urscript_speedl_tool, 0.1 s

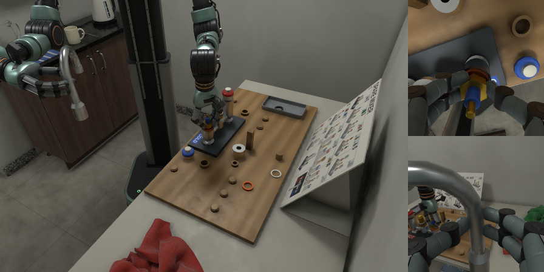R -353 350 640, 97 17 -18, -19 0 -98, 13, tips 0 -15 144, 12 15 145, -12 14 145. L -6 599 793, 2 100 6, -80 6 -60, 19, tips 0 18 144, 12 -16 145, -12 -20 146. Base. Camera 717, -2 64 77, 100 3 0

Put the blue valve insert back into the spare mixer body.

speedl(in_tool([0.000, 0.000, 0.000, 0.00, 0.00, 0.00]), a=5) # right
rq_move(255) # right
set_thumb([0.000, 0.000, 0.000]) # right
set_index([0.000, 0.000, 0.000]) # right
set_middle([0.000, 0.000, 0.000]) # right
speedl(in_tool([-0.007, 0.005, 0.000, 0.07, 0.12, 2.11]), a=5) # left
rq_move(247) # left
set_thumb([0.000, 0.000, 0.000]) # left
set_index([0.000, 0.000, 0.000]) # left
set_middle([0.000, 0.000, 0.000]) # left
set_base([0.000, 0.000, 0.00])
